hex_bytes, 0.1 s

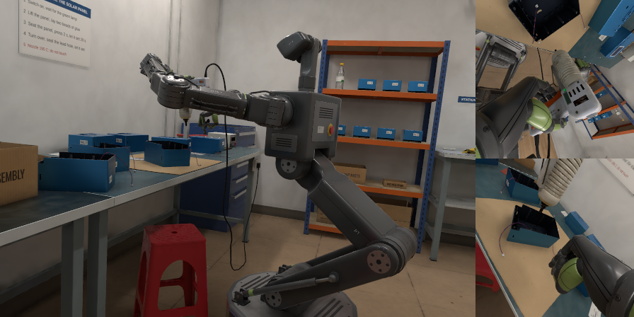R -148 96 1706, -12 99 -4, -97 -13 -20, 0, tips 21 44 80, 18 48 124, 6 43 75, -10 40 66, -22 39 60. L -198 -101 1531, 67 -21 71, -19 -98 -11, 49, tips 15 -14 125, 21 -79 126, 4 -78 125, -13 -77 122, -28 -71 109. Base. Camera 965, 1 12 99, 100 -7 0

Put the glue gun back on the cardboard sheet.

800800800800800800FFF800800800800800800800800800800800800800800800800800800800800800A4180080080080080080080080080080080080080080080080E766802
